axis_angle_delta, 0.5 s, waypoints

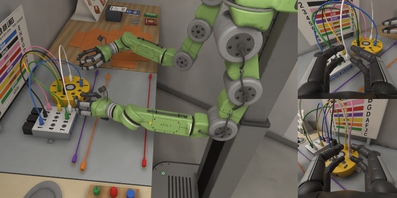R 615 -189 129, 77 59 -22, 59 -80 -7, 14, tips 18 -15 147, 18 15 147, -18 15 147, -18 -15 147. L 557 77 130, 86 -47 -21, -50 -85 -15, 14, tips 18 15 147, 18 -15 146, -18 -17 147, -18 15 147. Base. Camera 306 866 839, -2 -76 -64, -99 -5 9

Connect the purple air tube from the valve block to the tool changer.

right position: -3.2 -2.4 -1.0; rotation: -0.77 0.32 0.55 34.2; gripper: 1.4; index: 0.0 0.0 0.0; middle: 0.0 0.0 0.0; ring: 0.0 0.0 0.0
left position: -2.3 4.0 -0.7; rotation: 0.65 0.38 -0.66 33.2; gripper: 1.5; thumb: 0.0 0.0 0.0; index: 0.0 0.0 0.0; middle: 0.0 0.1 0.0; ring: 0.0 0.0 0.0
base: 0.0 0.0 0.0
